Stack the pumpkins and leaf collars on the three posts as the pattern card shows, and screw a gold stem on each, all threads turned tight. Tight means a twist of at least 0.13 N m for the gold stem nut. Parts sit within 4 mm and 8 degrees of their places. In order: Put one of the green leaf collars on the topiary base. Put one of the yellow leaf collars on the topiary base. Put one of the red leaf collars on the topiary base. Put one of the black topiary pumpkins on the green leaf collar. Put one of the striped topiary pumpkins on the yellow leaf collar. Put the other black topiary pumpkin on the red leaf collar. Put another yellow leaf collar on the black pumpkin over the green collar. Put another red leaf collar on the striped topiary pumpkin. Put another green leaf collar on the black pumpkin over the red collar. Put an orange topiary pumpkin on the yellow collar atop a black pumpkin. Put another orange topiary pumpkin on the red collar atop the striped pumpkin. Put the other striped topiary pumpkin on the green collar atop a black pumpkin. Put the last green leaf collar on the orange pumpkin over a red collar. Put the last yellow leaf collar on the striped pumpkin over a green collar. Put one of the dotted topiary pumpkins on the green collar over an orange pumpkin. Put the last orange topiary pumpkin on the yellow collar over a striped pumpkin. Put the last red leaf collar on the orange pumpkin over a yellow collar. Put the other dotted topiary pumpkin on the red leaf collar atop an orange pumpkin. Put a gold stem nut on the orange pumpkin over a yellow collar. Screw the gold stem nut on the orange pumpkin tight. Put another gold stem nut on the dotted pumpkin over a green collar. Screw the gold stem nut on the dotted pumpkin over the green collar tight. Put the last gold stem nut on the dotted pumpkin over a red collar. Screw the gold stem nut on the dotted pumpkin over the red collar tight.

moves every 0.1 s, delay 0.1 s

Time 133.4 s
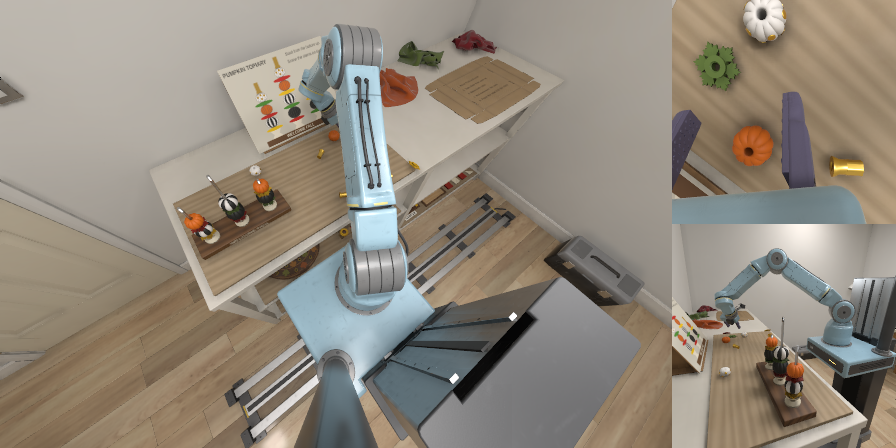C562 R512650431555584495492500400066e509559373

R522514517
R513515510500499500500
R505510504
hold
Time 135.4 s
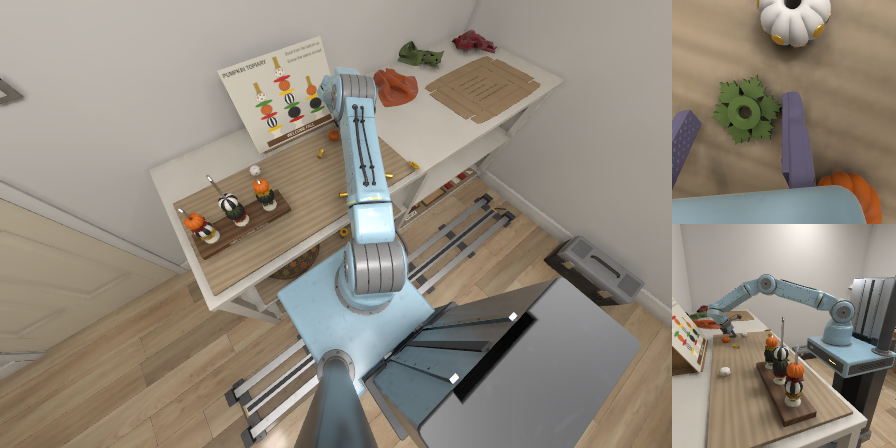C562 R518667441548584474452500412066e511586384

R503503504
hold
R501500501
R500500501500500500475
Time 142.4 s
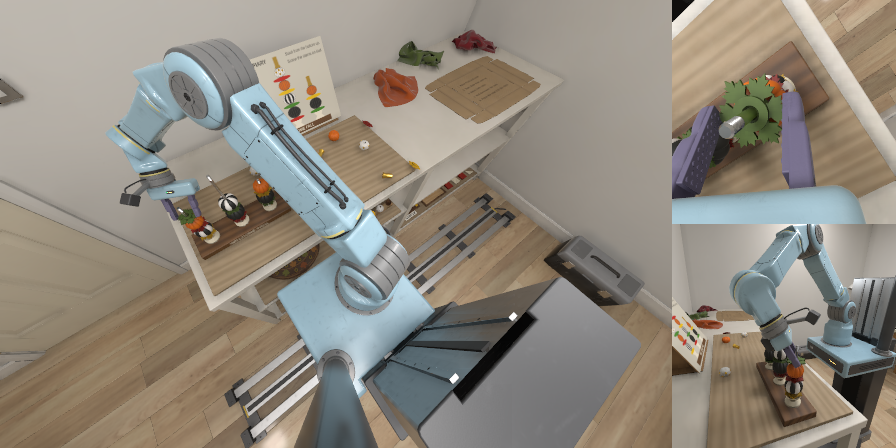C562 R394631322511584446402500480047e457548332

R500501500500500500513
hold
hold
hold
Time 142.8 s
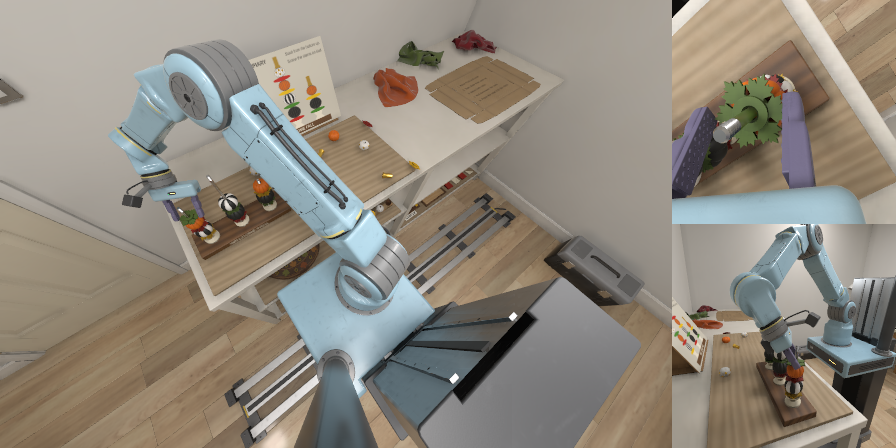C562 R394632322511584447402500481058e457548333

hold
R498500500
R496500499
hold
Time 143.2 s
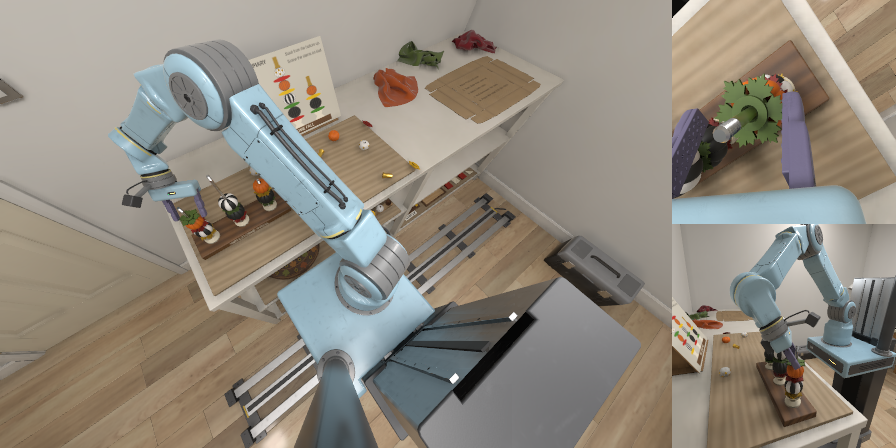C562 R394632322511584447402500480060e456548332

hold
R499500500
R499500500
R500499501
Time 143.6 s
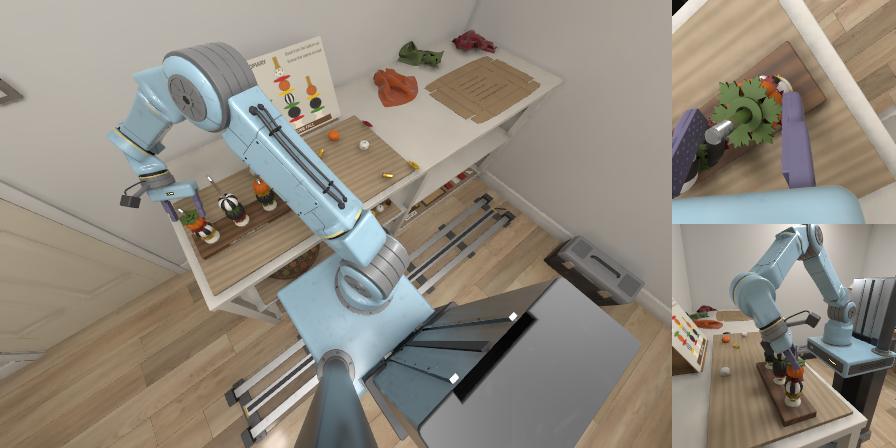C562 R393632322511584447402500480060e456548332

R500492506
R500485513500499500500
R506483524501495501500
R515484535502490501500
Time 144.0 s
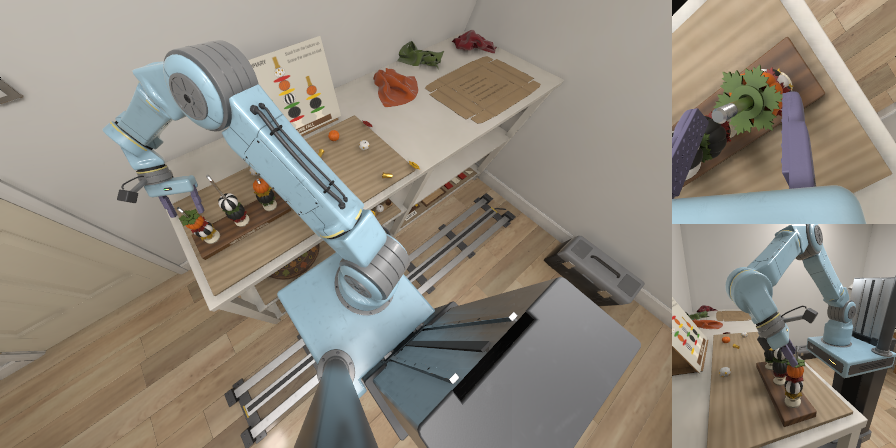C562 R393629325511584447402500480060e457548333

R525490541503486502500
R534496542504484502500
R540500538504483502500e522492514
R544502534503483502503
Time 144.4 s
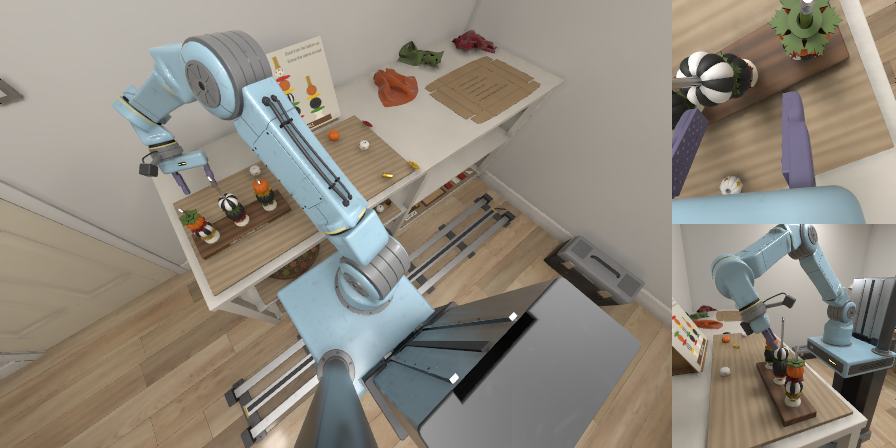C562 R403624341518586453408499462060e463546338

R548504531503484502503
R549504527503485503500
R550505524503485503500
R551505523503485502500
